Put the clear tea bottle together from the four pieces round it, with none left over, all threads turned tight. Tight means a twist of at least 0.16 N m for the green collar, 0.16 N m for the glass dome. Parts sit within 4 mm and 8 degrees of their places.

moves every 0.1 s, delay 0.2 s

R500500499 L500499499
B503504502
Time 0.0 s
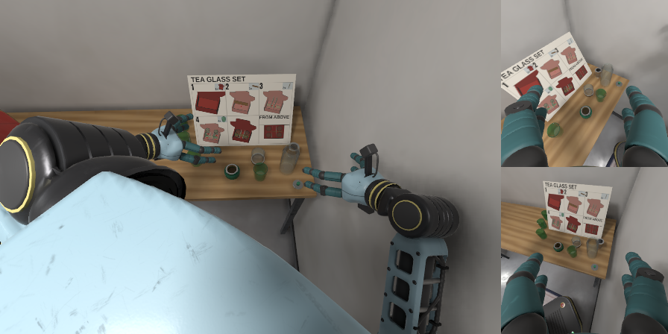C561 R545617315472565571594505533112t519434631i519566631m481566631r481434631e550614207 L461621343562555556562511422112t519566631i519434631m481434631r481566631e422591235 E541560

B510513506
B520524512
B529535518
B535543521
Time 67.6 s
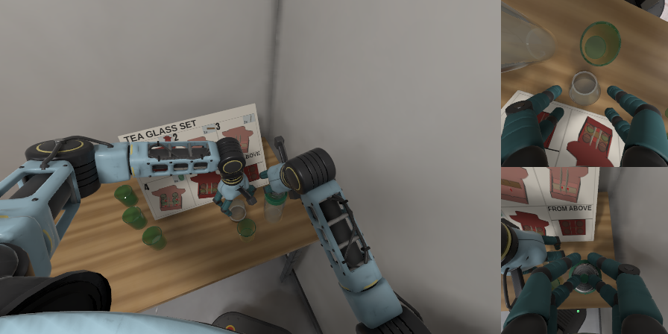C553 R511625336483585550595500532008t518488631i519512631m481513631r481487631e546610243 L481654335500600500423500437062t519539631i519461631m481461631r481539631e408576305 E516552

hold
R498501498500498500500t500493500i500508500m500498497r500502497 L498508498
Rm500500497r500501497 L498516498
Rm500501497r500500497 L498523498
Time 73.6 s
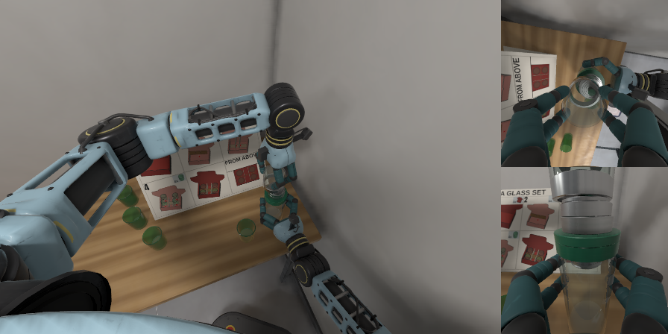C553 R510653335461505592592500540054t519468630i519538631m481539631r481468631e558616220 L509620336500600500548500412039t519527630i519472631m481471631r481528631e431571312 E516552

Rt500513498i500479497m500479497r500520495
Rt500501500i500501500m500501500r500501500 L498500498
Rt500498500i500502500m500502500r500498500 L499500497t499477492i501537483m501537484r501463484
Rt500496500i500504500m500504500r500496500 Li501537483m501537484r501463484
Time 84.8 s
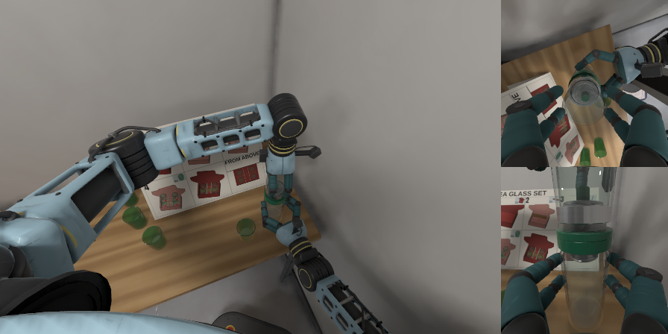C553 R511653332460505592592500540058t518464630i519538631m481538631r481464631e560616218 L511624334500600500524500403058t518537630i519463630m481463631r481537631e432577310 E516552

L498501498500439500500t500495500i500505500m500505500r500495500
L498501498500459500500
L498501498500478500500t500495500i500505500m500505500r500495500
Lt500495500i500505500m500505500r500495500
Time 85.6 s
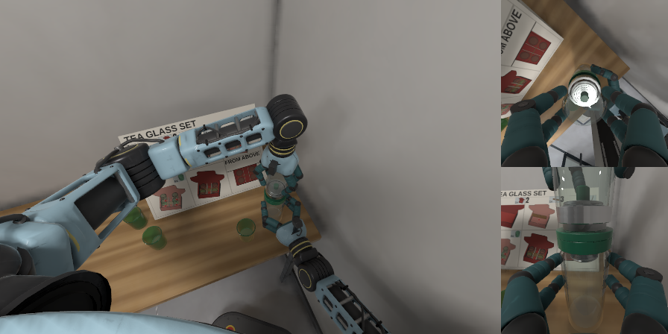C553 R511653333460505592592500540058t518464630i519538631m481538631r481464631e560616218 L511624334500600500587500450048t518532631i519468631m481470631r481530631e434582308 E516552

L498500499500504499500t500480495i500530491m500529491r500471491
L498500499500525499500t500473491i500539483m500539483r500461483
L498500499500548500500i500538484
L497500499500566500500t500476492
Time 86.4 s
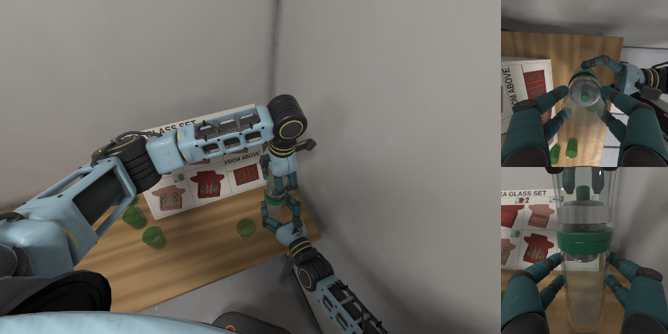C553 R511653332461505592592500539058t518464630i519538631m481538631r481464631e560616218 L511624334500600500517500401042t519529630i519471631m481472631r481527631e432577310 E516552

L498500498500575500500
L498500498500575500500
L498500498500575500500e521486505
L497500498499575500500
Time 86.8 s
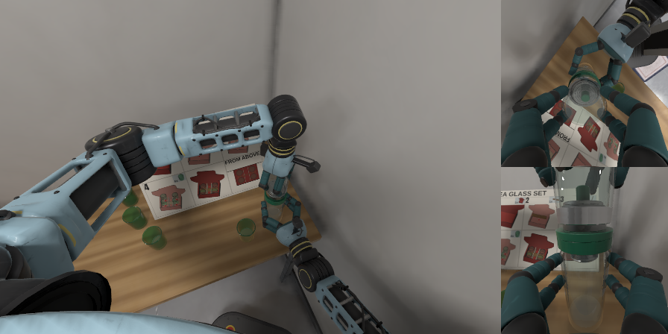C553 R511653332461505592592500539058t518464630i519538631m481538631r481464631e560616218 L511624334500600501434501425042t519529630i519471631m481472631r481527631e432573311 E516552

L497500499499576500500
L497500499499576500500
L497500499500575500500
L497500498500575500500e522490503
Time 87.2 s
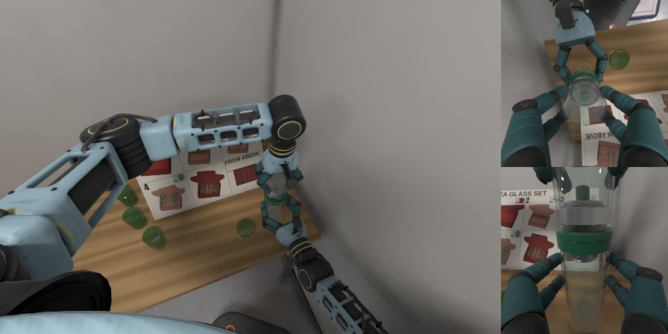C553 R511653332461504592592500539058t518463630i519538631m481538631r481464631e560616218 L511625334500600500400500504042t519529630i519471631m481472631r481527631e431570313 E516552

L497500498500575501500
L497500498500575501500
L497500498500575500500
L497500498500576500500
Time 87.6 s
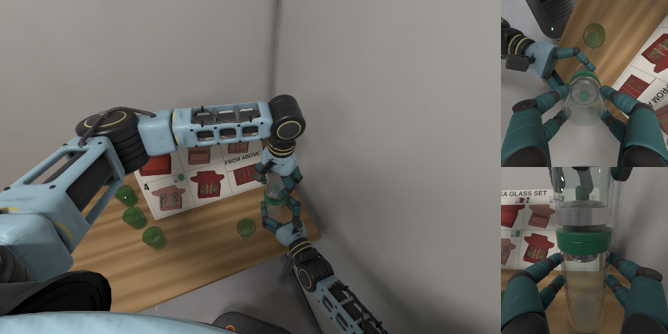C553 R511653332461505592592499540058t518463630i519538631m481538631r481464631e560616218 L511625334500600500439500579042t519529630i519471631m481472631r481527631e431567314 E516552

L497500498500576500500e523492502
L497500499501575500500
L497500499501571500500t499482495i501529490m501529489r501472490
L497500499501553500500t500494499i500510498m500510498r500490498
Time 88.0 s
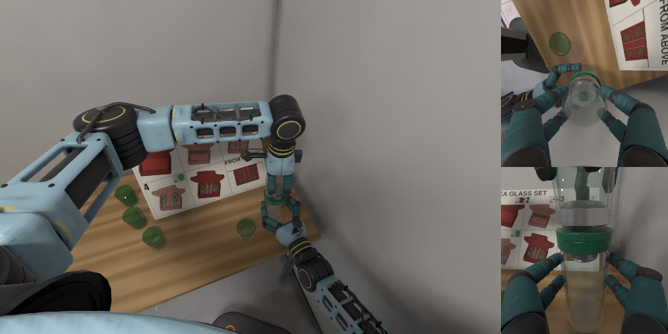C553 R511653332461505592592499540058t518463630i519538631m481538631r481464631e560616218 L511625334501600500523500597042t519529630i519471631m481472631r481527631e431564314 E516552

L497500499500531501500t500501500i500499500m500499500r500501500
Lt500503500i500497500m500497500r500503500
Lt500504500i500495500m500495500r500504500
Lt500507500i500493500m500492500r500508500
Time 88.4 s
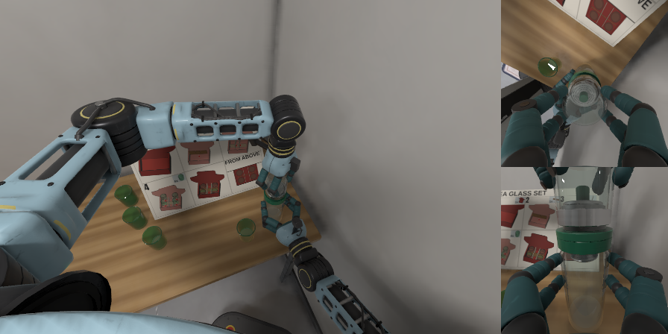C553 R511653332461505592592500540058t518464630i519538631m481538631r481464631e560616218 L511625334500600500566500576047t519531630i519468631m481470631r481530631e431563315 E516552

L497501498501500499500i500495500m500492500r500508500
Lt499503501i500498500m500496500r500506500
Lr500501500
L498500499500500500500
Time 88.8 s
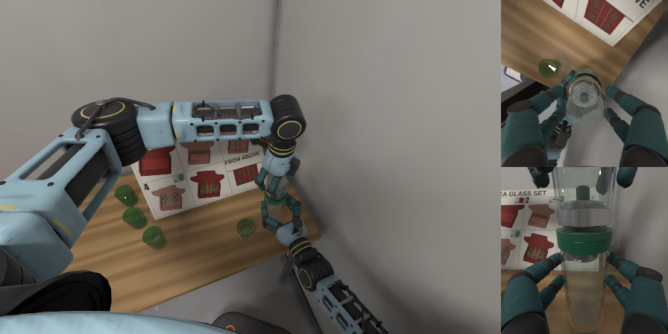C553 R511653332460505592592500540058t518464630i519538631m481538631r481464631e560616218 L511625334500600500566500575058t519538631i519463631m481463631r481538631e431563315 E516552

L498500499500487500500
L498500499500463500500
L497501499500441500500e523504499
L497501499500429500500
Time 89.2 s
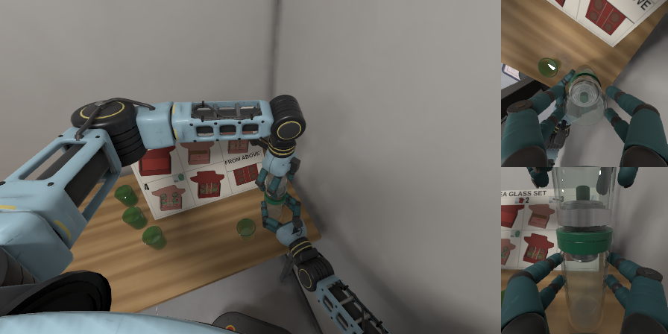C553 R511653332460505592592500540058t518464630i519538631m481538631r481464631e560616218 L511625334500600500554500584058t518537631i519463631m481463631r481538631e431564315 E516552

L497501499500426500500
L498501498500425500500
L498501498500425500500
L498501498500425499500e523507498
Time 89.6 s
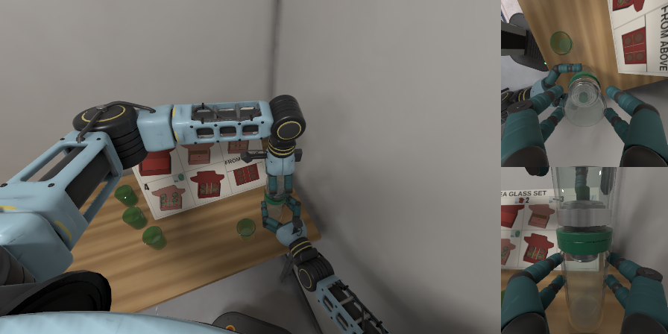C553 R511653332460505592592500540058t518464630i519538631m481538631r481464631e560616218 L511625334500600500473500596058t518537631i519463631m481463631r481538631e431566314 E516552

L498500499500425499500
L497500499500425499500
L497501499500425500500
L497501498499425500500
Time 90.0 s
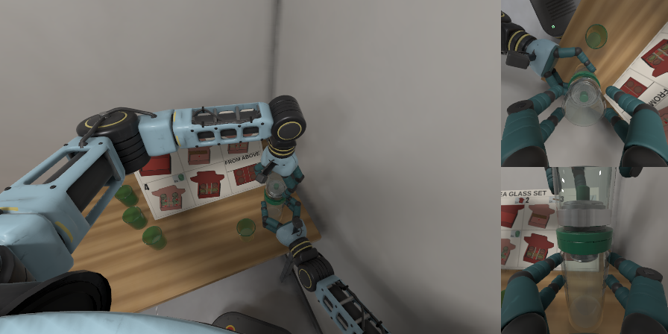C553 R511653332460505592592500540058t518464630i519538631m481538631r481464631e560616218 L511625334500600500409500540058t518537631i519463631m481463631r481538631e431568313 E516552

L498501498500425500500e523508497
L498501498500425499500
L498501499500425500500
L498500499500424499500
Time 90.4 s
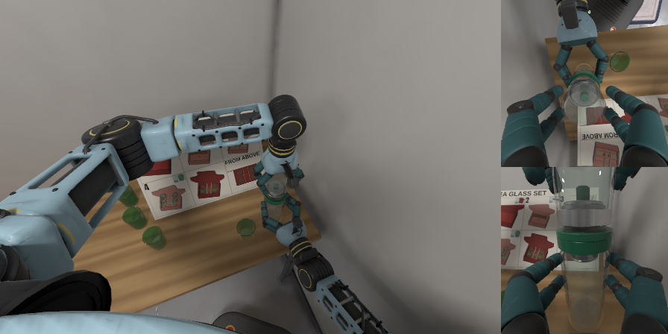C553 R511653332460505592592500540058t518464630i519538631m481538631r481464631e560616218 L511625334500600500411500455058t518537631i519463631m481463631r481538631e431572312 E516552

L497501498500424500500e523507497
L498500498500425500500
L498501498500425500500
L498500498500425500500
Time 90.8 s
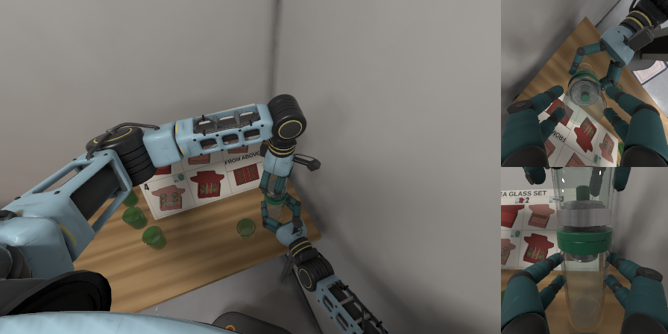C553 R511653332460505592592500540058t518464630i519538631m481538631r481464631e560616218 L511625334500600500479500402058t518537631i519463631m481463631r481538631e432575311 E516552

L498501498501425499500
L497501498501425500500e524508495
L497501498501436500500t500495500i500505500m500505500r500495500
L498501498500457500500
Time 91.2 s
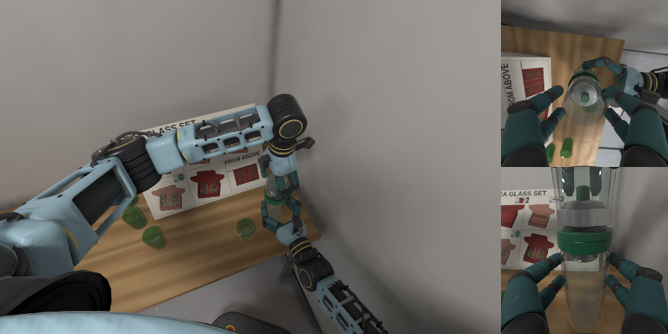C553 R511653332460505592592500540058t518464630i519538631m481538631r481464631e560616218 L511625334500600500562500422058t518537631i519463631m481463631r481538631e433580309 E516552

L498500499500478499500t500495500i500505500m500505500r500495500
L498501499t500495500i500505500m500505500r500495500
Lt500495500i500505500m500505500r500495500
Lt501500500i500505500m500505500r500495500
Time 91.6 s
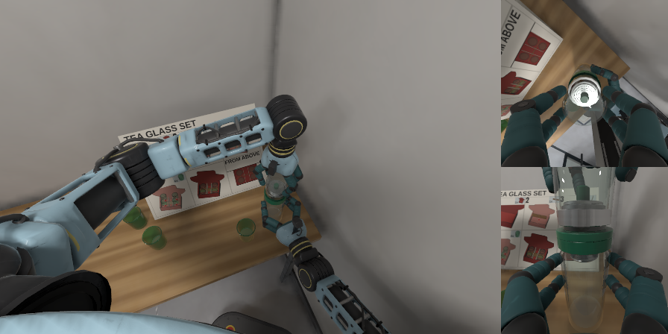C553 R511653332460505592592500540058t518464630i519538631m481538631r481464631e560616218 L511625334500600500587500451048t518532631i519468631m481468631r481532631e433582308 E516552

L497500499500500500500t500499500i500501500m500501500r500499500
Lt500489498i500515497m500515497r500485497
L498501499500504500500t500478493i500529490m500529490r500471490
L498501498500524500500t500472490i500539483m500538483r500461483
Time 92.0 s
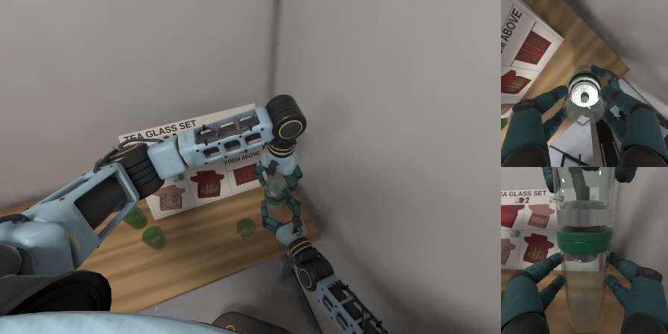C553 R511653333460505592592500540058t518464630i519538631m481538631r481464631e560616218 L511625334500600500587500451045t519531632i519470631m481471631r481530631e433581308 E516552

L498500498500548500500
L497500499500566500500t499475491
L498500499500573499500e517482508
L497500499500575499500
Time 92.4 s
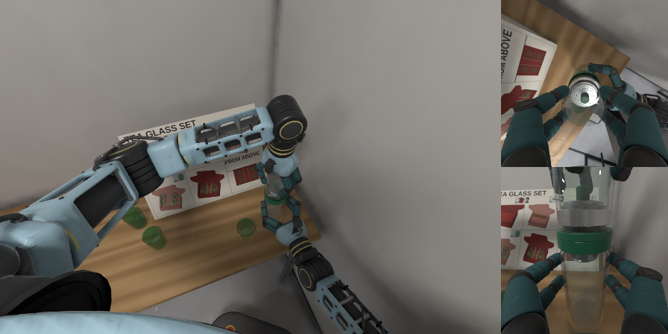C553 R511653332461505592592500540058t518464630i519538631m481538631r481464631e560616218 L511625334500600500558500419041t519528630i519471631m481472631r481528631e433580309 E516552

L497500498500576499500
L497500498500576500500
L498500498500575500500
L498500499500575500500e521486505
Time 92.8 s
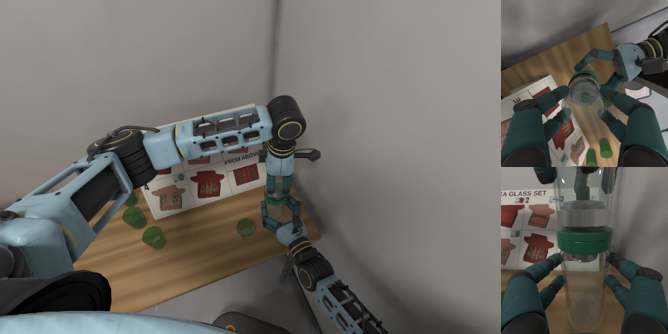C553 R511653332461505592592500540058t518464630i519538631m481538631r481464631e560616218 L511625334500600501474501404041t519528630i519471631m481472631r481528631e431575311 E516552

L498500499499575500500
L497500499499576500500
L497500498500576500500
L497500498500575500500
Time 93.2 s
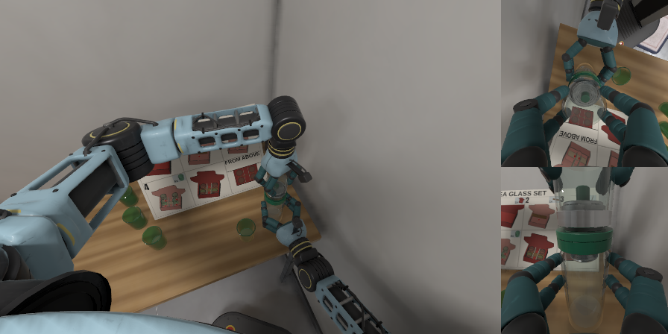C553 R511653332461505592592500539058t518464630i519538631m481538631r481464631e560616218 L511625334500600500409500459041t519528630i519471631m481472631r481528631e431571312 E516552

L497500498500575501500e523490503
L498500498500575501500
L497500499500576501500
L497500499500576500500
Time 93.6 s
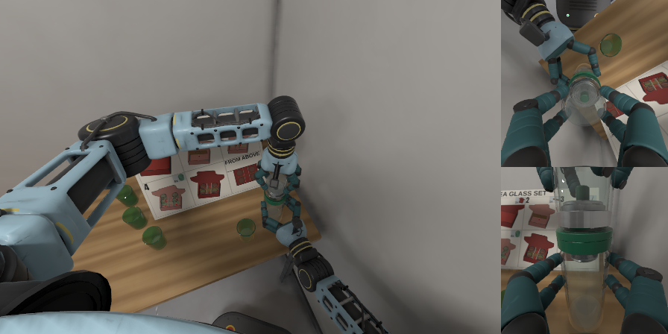C553 R511653332461505592592500540058t518463630i519538631m481538631r481464631e560616218 L511625334500600500411500545041t519528630i519471631m481472631r481528631e431568313 E516552

L497500499500575500500e523489503
L497500498501575500500
L497500498501575500500
L497500498501576500500
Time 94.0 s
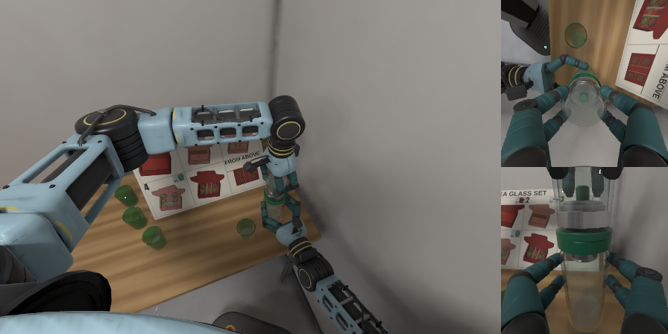C553 R511653332461505592592500540058t518463630i519538631m481538631r481464631e560616218 L511625334501600500478500598041t519528630i519471631m481472631r481528631e431565314 E516552

L497500499501572500500t499482494i501530489m501529489r501471489
L497500499501553500500t500494499i500511498m500510498r500490498
L497500499500530500500t500501500i500499500m500499500r500501500
L497500499500512500500t500503500i500497500m500497500r500503500
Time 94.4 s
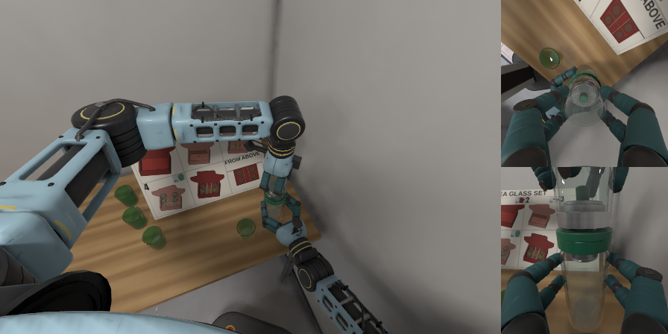C553 R511653332461505592592500540058t518463630i519538631m481538631r481464631e560616218 L511625334500600500557500582042t519529630i519471631m481472631r481529631e431563315 E516552

Lt500504500i500495500m500495500r500504500
L498500499501501500500t500507500i500493500m500492500r500507500
Lt499506500m500492500r500507500
L498501498t499503500m500495500r500505500
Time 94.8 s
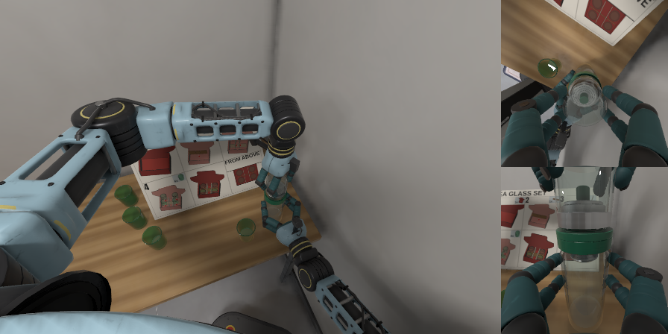C553 R511653332461505592592500540058t518464630i519538631m481538631r481464631e560616218 L511625334500600500565500576052t519534631i519466631m481467631r481534631e431563315 E516552

Li500499500m500499500r500501500
L497501498500487500500
L497501498500463500500
L497500498500441500500e523504499
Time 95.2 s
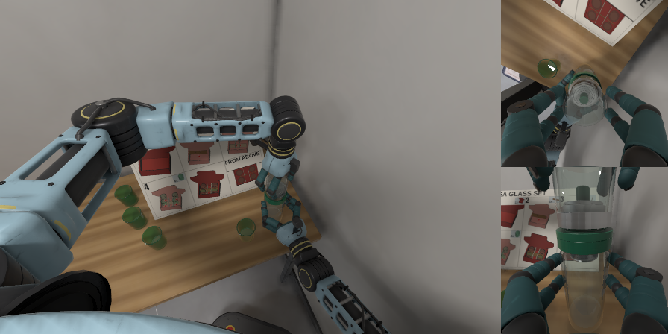C553 R511653332461505592592500540058t518464630i519538631m481538631r481464631e560616218 L511625334500600500563500577058t518537631i519463631m481462631r481538631e431563315 E516552

L498501498500429500500
L498501498500426500500
L498501499500425500500
L497500499500425499500e522507498
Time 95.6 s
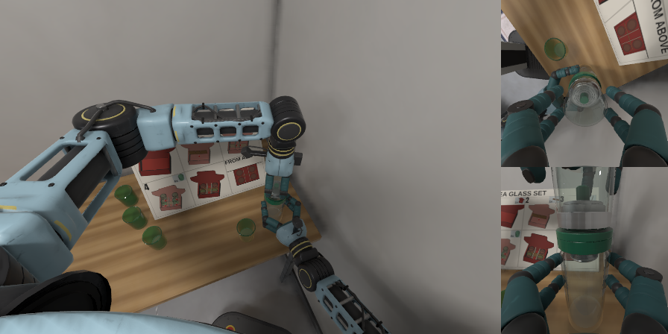C553 R511653332461505592592500540058t518464630i519538631m481538631r481464631e560616218 L511625334500600500494500600058t518537631i519463631m481463631r481537631e431565314 E516552

L497501499500424499500
L497500498500424499500
L498501498500424500500
L498501498500425500500
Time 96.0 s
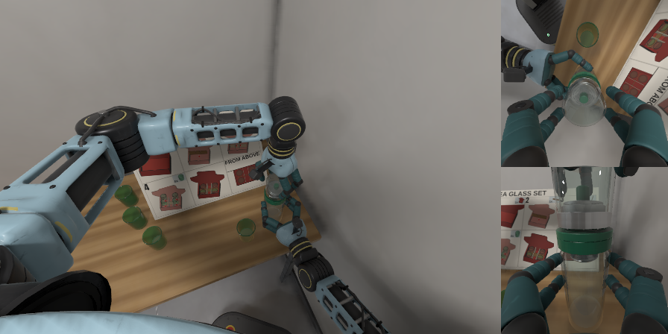C553 R511653332461505592592500540058t518464630i519538631m481538631r481464631e560616218 L511626334500600500419500558058t518537631i519463631m481463631r481537631e431568313 E516552

L498501499500425500500e524507498
L497501499500425499500
L497500499500425499500
L497500498500424499500
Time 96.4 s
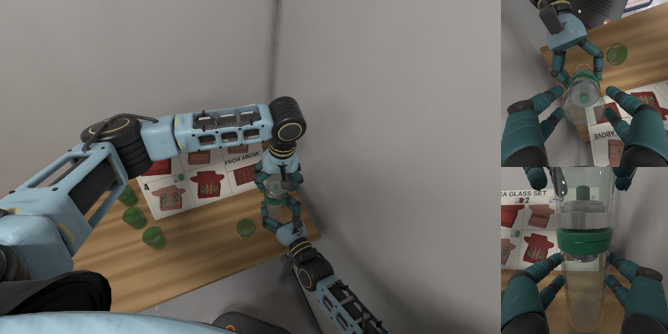C553 R511653332460505592592500540058t518464630i519538631m481538631r481464631e560616218 L511625334500600500403500474058t518537631i519463631m481463631r481537631e431571313 E516552

L498501498500424500500e524508496
L498501498500424500500
L498501499500425500500
L498501498500425499500
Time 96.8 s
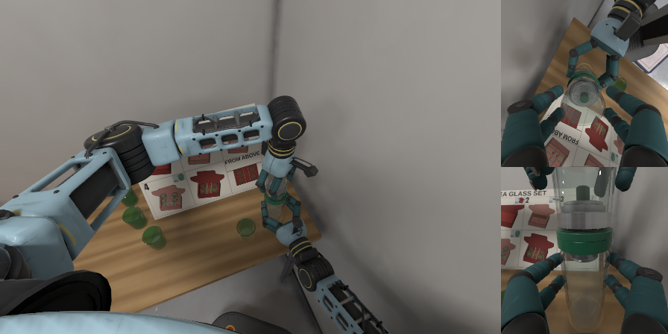C553 R511653332460505592592500540058t518464630i519538631m481538631r481464631e560616218 L511625334500600500459500409058t518537631i519463631m481463631r481537631e432574311 E516552

L498501498500425499500e523508496
L498500498500425499500
L497500498500424500500
L497501499500436500500t500495500i500505500m500505500r500495500
